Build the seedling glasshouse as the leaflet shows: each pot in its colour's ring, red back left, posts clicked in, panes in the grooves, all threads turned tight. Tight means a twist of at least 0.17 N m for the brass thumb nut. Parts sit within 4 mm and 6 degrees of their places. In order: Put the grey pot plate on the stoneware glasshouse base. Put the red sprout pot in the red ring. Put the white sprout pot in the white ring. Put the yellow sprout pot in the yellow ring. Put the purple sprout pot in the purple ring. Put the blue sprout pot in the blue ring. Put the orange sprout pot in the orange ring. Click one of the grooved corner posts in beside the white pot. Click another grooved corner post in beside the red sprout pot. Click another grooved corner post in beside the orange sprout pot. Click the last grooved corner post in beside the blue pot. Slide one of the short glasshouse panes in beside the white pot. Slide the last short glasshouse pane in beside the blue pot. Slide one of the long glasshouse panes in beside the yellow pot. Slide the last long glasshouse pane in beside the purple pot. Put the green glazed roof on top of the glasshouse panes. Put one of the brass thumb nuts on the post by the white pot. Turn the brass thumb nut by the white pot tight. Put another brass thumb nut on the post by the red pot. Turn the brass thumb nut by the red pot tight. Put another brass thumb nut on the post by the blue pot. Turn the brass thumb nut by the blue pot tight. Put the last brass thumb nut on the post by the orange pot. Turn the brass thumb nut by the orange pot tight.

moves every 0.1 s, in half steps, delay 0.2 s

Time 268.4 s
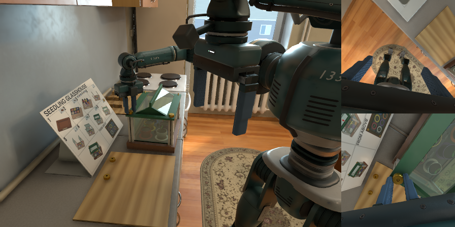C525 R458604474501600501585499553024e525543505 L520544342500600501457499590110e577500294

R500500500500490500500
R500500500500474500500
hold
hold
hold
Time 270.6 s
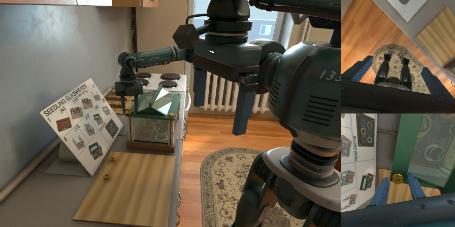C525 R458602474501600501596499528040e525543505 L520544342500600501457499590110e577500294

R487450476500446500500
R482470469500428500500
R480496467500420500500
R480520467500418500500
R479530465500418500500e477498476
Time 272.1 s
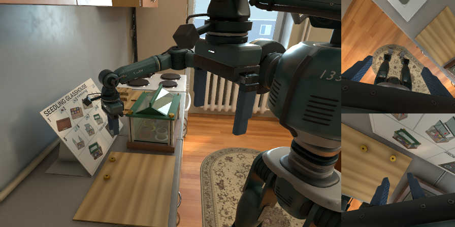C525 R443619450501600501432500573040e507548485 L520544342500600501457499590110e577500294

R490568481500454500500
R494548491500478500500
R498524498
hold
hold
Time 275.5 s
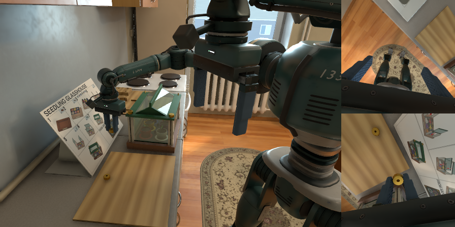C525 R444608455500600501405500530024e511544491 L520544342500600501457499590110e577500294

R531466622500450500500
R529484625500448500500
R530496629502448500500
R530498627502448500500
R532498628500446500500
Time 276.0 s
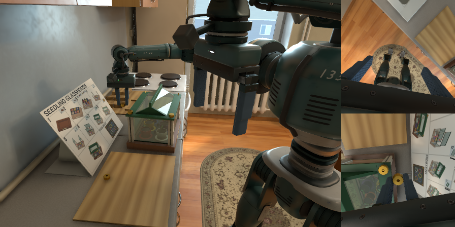C525 R451597486501600500401501487024e525542505 L520544342500600501457499590110e577500294

R532500630500446500500
R530500631500446500500
R530498629502446500500
R528498621502448500500
R527500611502452500500
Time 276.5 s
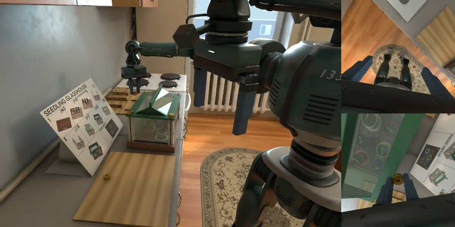C525 R460596520501600499419501442024e533542511 L520544342500600501457499590110e577500294

R520500584502464500500
R511500551502478500500
R504500524
R501500506500496500500
hold
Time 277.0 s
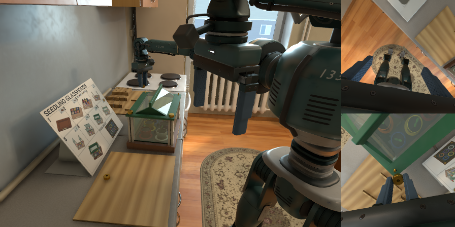C525 R465596543502600500441501419024e532542510 L520544342500600501457499590110e577500294

hold
hold
hold
R498500498
hold
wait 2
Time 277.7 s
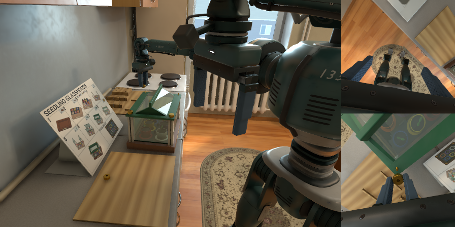C525 R465596543502600500442501419024e531542510 L520544342500600501457499590110e577500294

hold
R504502497
R507504495500500502500
R509506496
R509506496
R507508495
R506508497
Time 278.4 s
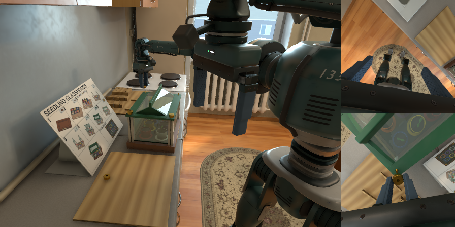C525 R467597542501600500442501419024e535543512 L520544342500600501457499590110e577500294

R504508497
R504510497
R502512500502500500500
R500512502
R500510500
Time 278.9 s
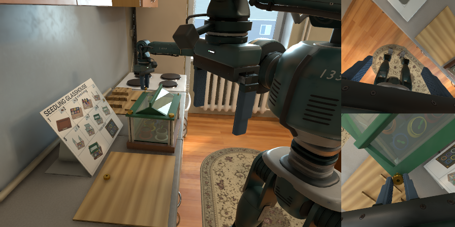C525 R468600541501600500442501419024e537543513 L520544342500600501457499590110e577500294

R500510500
R500510500
R500506500
R498502500
hold
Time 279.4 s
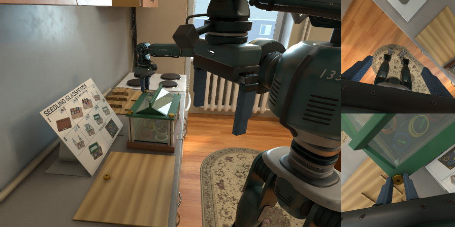C525 R468603541502600501442502419024e537543513 L520544342500600501457499590110e577500294

hold
R498502500500516502500
R498500502500536502500
R498500502500568502500
R498500500500596502500
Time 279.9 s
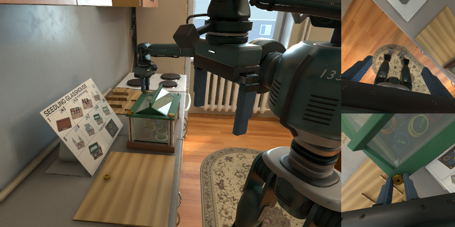C525 R468603541501600501436501423024e537543513 L520544342500600501457499590110e577500294

R498500500500612502500
R498500502498612500500
R498500502498612500500
R498502500500614502500
R498502500500614502500
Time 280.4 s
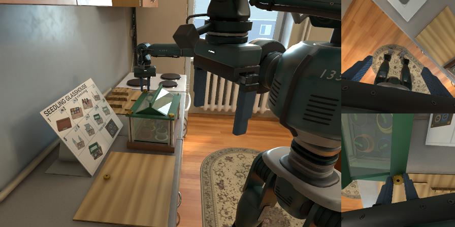C525 R468603541501600500400501503024e537543513 L520544342500600501457499590110e577500294

R498502502500614500500
R498502502500614500500
R498502500500614502500
R498502500500614502500
R498502500500614500500
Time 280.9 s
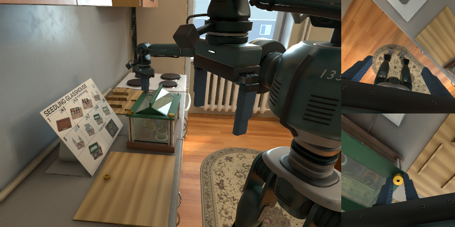C525 R468603541501600501453500588024e537543513 L520544342500600501457499590110e577500294

R498502502500614500500
R498502500500614500500
R498502500498614502500
R498502500498612502500
R498502500498612500500
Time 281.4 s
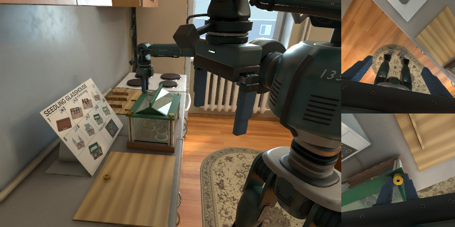C525 R468603541501600501553498585024e537543513 L520544342500600501457499590110e577500294

R498502500498614500500
R498502500498614500500
R498502500500614502500
R498502500500614502500
R498502500498612502500
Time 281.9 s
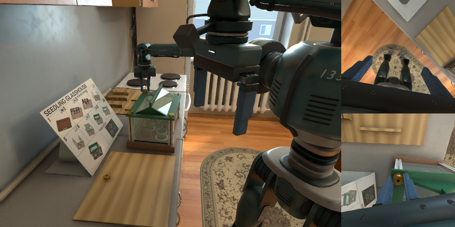C525 R468603541501600501600499497024e537543513 L520544342500600501457499590110e577500294

R498502500498614502500
R498502500498614500500
R498502500500612500500
R498502500500610500500
R498502500500590502500
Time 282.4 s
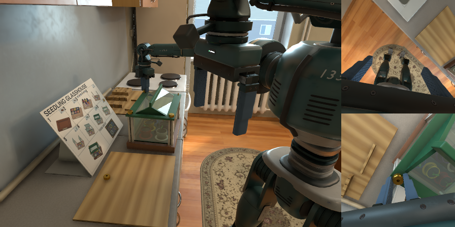C525 R468603541501600501547500412024e537543513 L520544342500600501457499590110e577500294

R498502500500566502510
R498502500498536500508
hold
hold
R500500502502492500500
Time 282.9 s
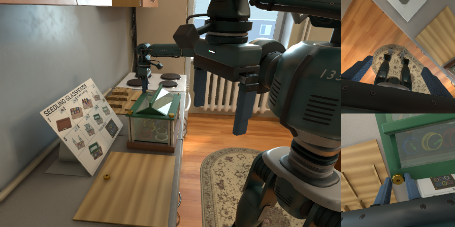C525 R468603541501600501488501401032e537543513 L520544342500600501457499590110e577500294

R500500502502454500500
R500500500500412500500
R500500500500392500500
R502500500500388500500
R500500500500388502500
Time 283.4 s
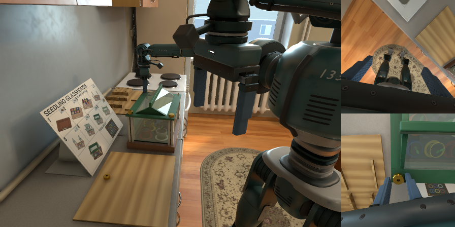C525 R468603541501600501531501405032e537543513 L520544342500600501457499590110e577500294

R500500500500390502500
R500500500502390500500
R500500500502388500500
R500500500502388500500
R500500500500388500500
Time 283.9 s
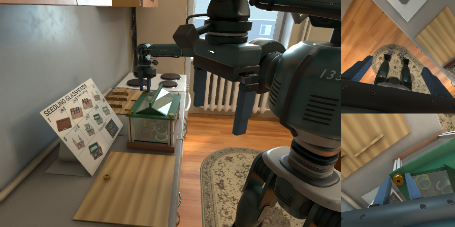C525 R468603541501600501597500477032e537543513 L520544342500600501457499590110e577500294

R500500500500388500500
R500500500500390500500
R500500500502390500500
R500500500502388500500
R500500500500386500500
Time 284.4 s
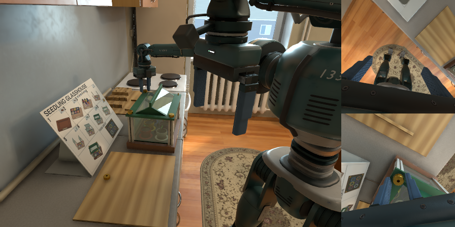C525 R468603541501600501570499572032e537543513 L520544342500600501457499590110e577500294

R500500500500388500500
R500500500500388500500
R500500500500388500500
R500500500500388500500
R500500500500390500500
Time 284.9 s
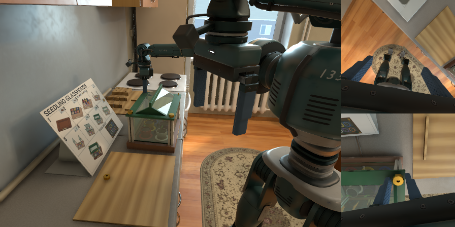C525 R468603541501600501473499596032e537543513 L520544342500600501457499590110e577500294

R500500500500388502500
R500500500500390502500
R500500500502390500500
R498500500502388500500
R500500500500388500500
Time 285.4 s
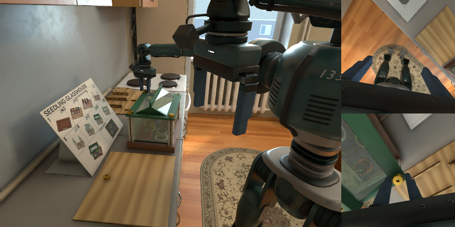C525 R468603541500600501404500527032e537542513 L520544342500600501457499590110e577500294

R500500500500388500500
R500500500502388500500
R500500500502396500500
R500500500500434500500
R500500500500476500500
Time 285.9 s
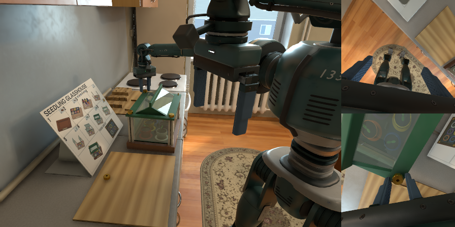C525 R468603541500600501427501431032e537542513 L520544342500600501457499590110e577500294

R500500500
hold
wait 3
R502502502
hold
hold
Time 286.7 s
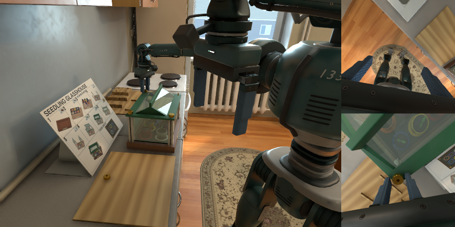C525 R468603541500600501442501419032e537542513 L520544342500600501457499590110e577500294

hold
R500498498500514498468
R499496496500536498500
R498496498500568498500
R500496500500596500500
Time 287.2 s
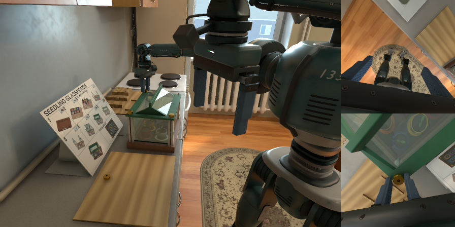C525 R468603541501600501433502426024e537542513 L520544342500600501457499590110e577500294

R500496500500610500500
R500496500500614500500
R500496500500614500500
R500496500500612500500
R500496500500612500500
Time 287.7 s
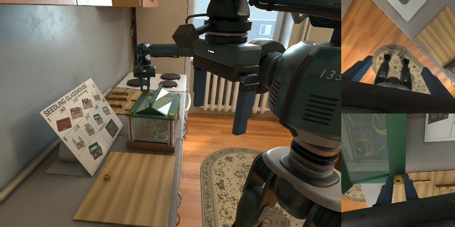C525 R468603541502600501401501514023e536543513 L520544342500600501457499590110e577500294

R500496500500614500500
R500496500500614500500
R500496500500614500500
R500496500500612500500
R500496500500614500500
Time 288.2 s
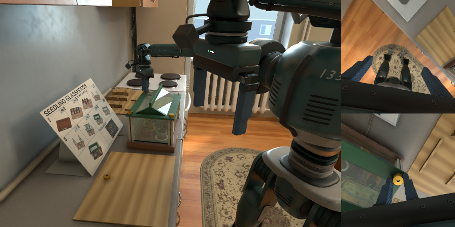C525 R468603541501600501462500593023e537542513 L520544342500600501457499590110e577500294

R500496500500614500500
R500496500500612500500
R500496500500614500500
R500498500500614500500
R500498500500612500500
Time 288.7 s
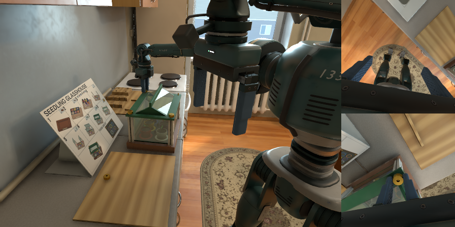C525 R468603541501600501561499579023e537542513 L520544342500600501457499590110e577500294

R500498500500612500500
R500498500500614500500
R500498500500614500500
R500498500500612500500
R500498500500614500500
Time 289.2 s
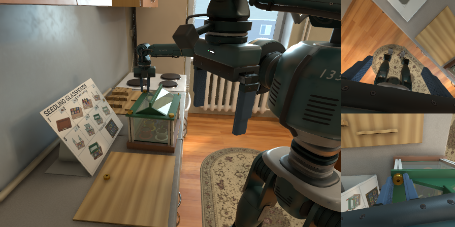C525 R468603541501600501599499487023e537542513 L520544342500600501457499590110e577500294

R500498500500612500500
R500498500500612500500
R500498500500614500500
R500498500500608500500
R500498500500590500500
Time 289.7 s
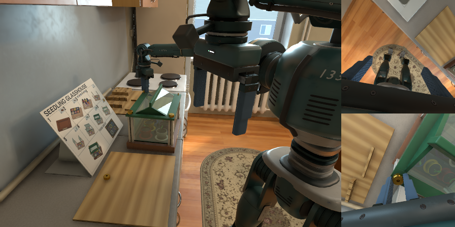C525 R468603541501600501539501408023e537542513 L520544342500600501457499590110e577500294

R500498500500566500510
R500498500500536500509
hold
R500500498
R500500498500492500500
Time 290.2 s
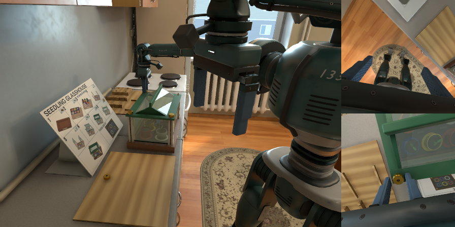C525 R468603541501600501489501401032e536542513 L520544342500600501457499590110e577500294

R500500500500454500500
R500500500500414500500
R500500500500394500500
R500500500500388500500
R500500500500386500500
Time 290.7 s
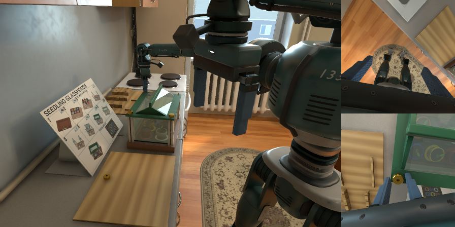C525 R468603541501600501540500408032e536542513 L520544342500600501457499590110e577500294

R500500500500388500500
R500500500500388500500
R500500500500390500500
R500500500500388500500
R500500500500388500500
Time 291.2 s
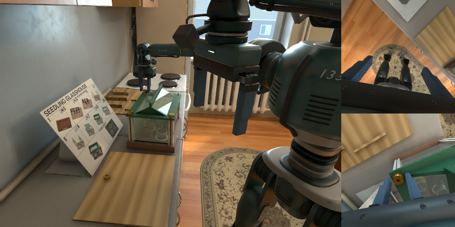C525 R468603541501600501599499488032e537542513 L520544342500600501457499590110e577500294

R500500500500388500500
R500500500500388500500
R500500500498388500500
R500500500498388500500
R500500500500388500500
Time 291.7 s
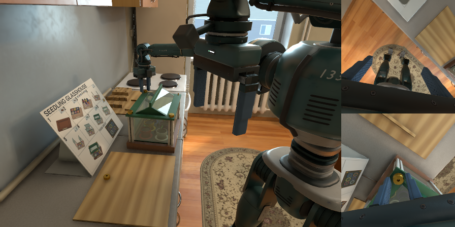C525 R468603541501600501561499579032e536542513 L520544342500600501457499590110e577500294

R500500500500390500500
R500500500500388500500
R500500500500388502500
R500500500500388502500
R500500502500388500500
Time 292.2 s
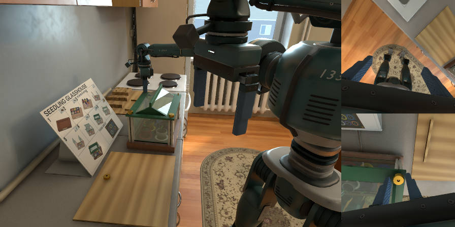C525 R468603541501600501464500593032e537542513 L520544342500600501457499590110e577500294

R500500500500390500500
R500500500500388500500
R500500500500388500500
R500500498500388500500
R500500500500388500500
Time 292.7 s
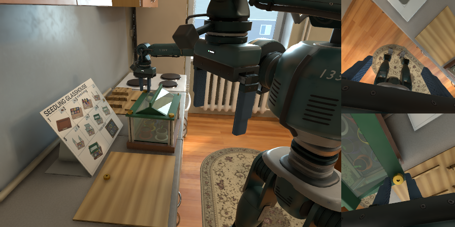C525 R468603541501600501401501517032e537542513 L520544342500600501457499590110e577500294

R500500500500390500500
R500500500500388500500
R500500500500394500500
R500500500500434500500
hold
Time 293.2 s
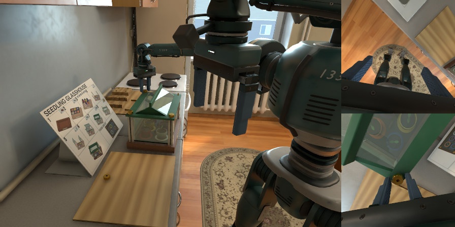C525 R468603541501600501434501425032e537542513 L520544342500600501457499590110e577500294

hold
hold
R500500500500516500468
R500498502500536500500
R500498502500568500500
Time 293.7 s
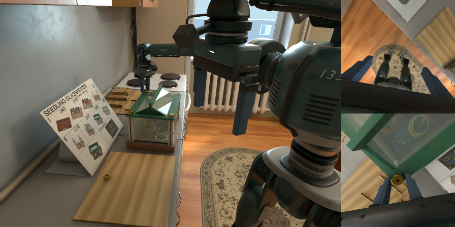C525 R468603541501600501439501421032e537542513 L520544342500600501457499590110e577500294

R500500500500596500500
R500500500500610500500
R500500500500612500500
R500500500500614500500
R500500500500612500500
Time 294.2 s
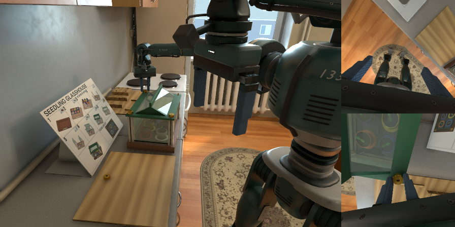C525 R468603541501600501400501493024e537542513 L520544342500600501457499590110e577500294

R500500500500614500500
R500500500500614500500
R500500500500614500500
R500500500500612500500
R500500500500612500500
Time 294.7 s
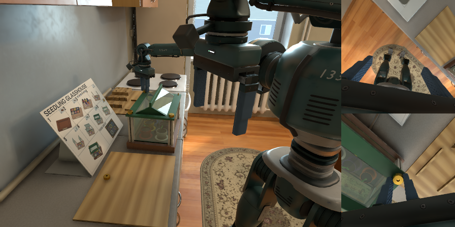C525 R468603541501600501444500583024e537542513 L520544342500600501457499590110e577500294

R500500500500614500500
R500500500500616500500
R500500500500614500500
R500500500500612500500
R500500500500612500500
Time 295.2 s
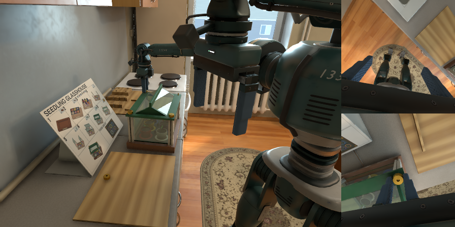C525 R468603541501600501544498590024e537542513 L520544342500600501457499590110e577500294

R500500500500612500500
R500500500500614500500
R500500500500614500500
R500500500500612500500
R500500500500612500500
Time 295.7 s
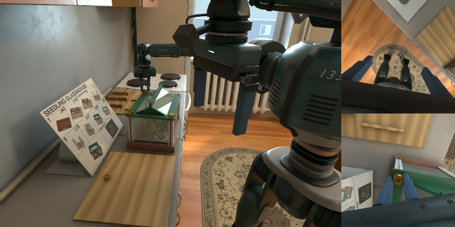C525 R468603541501600501600499507024e536542513 L520544342500600501457499590110e577500294

R500500500500612500500
R500500500500614500500
R500500500500614500500
R500500500500614500500
R500500500500610500500
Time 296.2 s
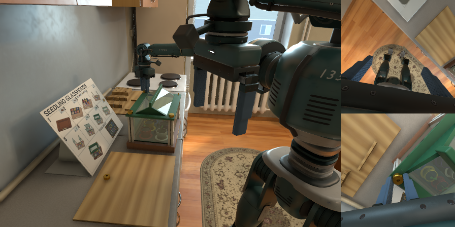C525 R468603541501600501557500418024e537542513 L520544342500600501457499590110e577500294

R500500500500590500500
R500500500500566500510
R500500500500534500508
hold
hold
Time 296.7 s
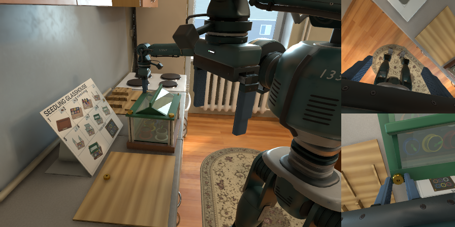C525 R468603541501600501489501401032e537542513 L520544342500600501457499590110e577500294

R500500500500492500500
R500500500500454500500
R500500500500414500500
R500500500500394500500
R500500500500390500500
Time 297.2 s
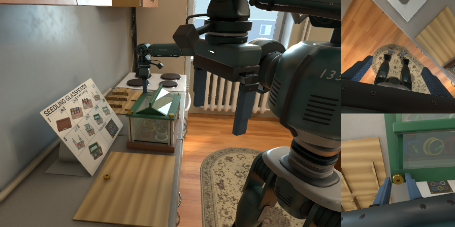C525 R468603541501600501521501402032e537542513 L520544342500600501457499590110e577500294

R500502500500388500500
R500502500500388500500
R500500500500388500500
R500498500500386500500
R500500500500388500500
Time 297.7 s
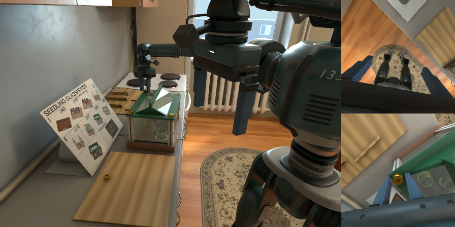C525 R468603541501600501595499467032e536542513 L520544342500600501457499590110e577500294

R500500500500388500500
R500500500500388502500
R500500500500388502500
R500500500500388500500
R500500500500388500500
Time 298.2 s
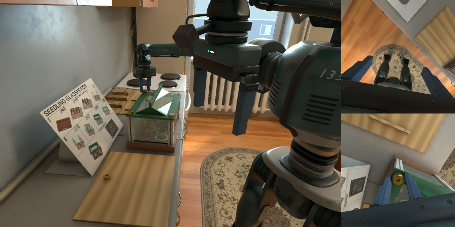C525 R468603541501600501576499565032e537541513 L520544342500600501457499590110e577500294

R500500500500388500500
R500500500500390500500
R500500500500388500500
R500500500500388500500
R500500500500388500500
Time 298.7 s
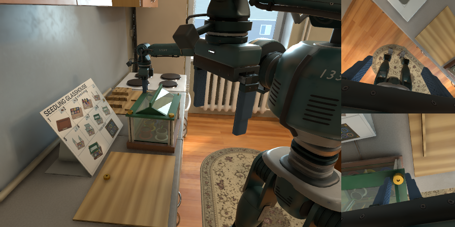C525 R468603541501600501484499599032e537542513 L520544342500600501457499590110e577500294

R500500500500388500500
R500500500500388500500
R500500500500388500500
R500500500500388500500
R500500500500388500500
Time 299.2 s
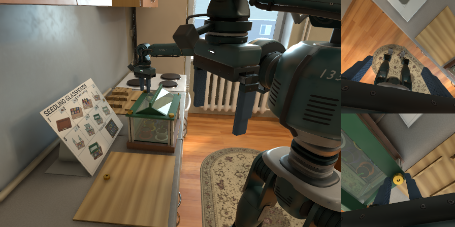C525 R468603541501600501407501537032e537541513 L520544342500600501457499590110e577500294

R500500500500388500500
R500500500500388500500
R500500500500390498500
R500500500500394498500
R500500500500432500500
